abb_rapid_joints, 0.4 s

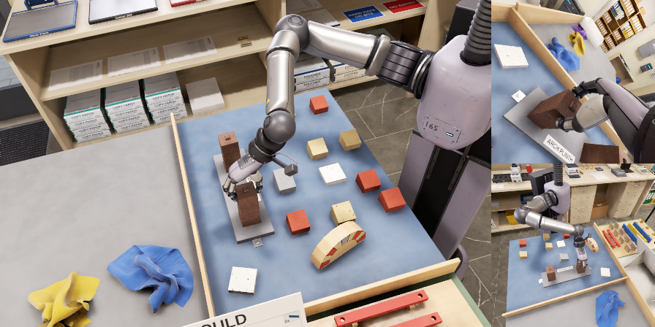R joints 124 60 51 109 -115 -68 82, 536 -263 121, 0 0 -100, 87 -50 0, 45, tips 13 9 105, 19 67 106, 5 67 105, -9 36 47. Torso joints 750. Base. Camera 900 216 868, -42 -54 -73, -71 70 -10
MoveAbsJ [124.3,60.3,50.9,108.5,-115.0,-68.4,82.5], vmax, fine, tool0;
g_MoveTo 45.1;
Set_thumb [12.6,9.5,104.6];
Set_index [19.5,67.2,105.6];
Set_middle [5.0,67.1,105.4];
Set_ring [-8.6,36.2,46.8];
Set_torso [750.0];
Set_base [0.0,0.0,0.0];

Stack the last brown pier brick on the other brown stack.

MoveAbsJ [128.4,61.8,51.8,110.5,-112.0,-71.5,79.6], vmax, fine, tool0;
g_MoveTo 60.1;
Set_thumb [12.6,2.5,104.6];
Set_index [19.5,75.5,105.6];
Set_middle [5.0,75.4,105.4];
Set_ring [-8.6,34.7,50.3];
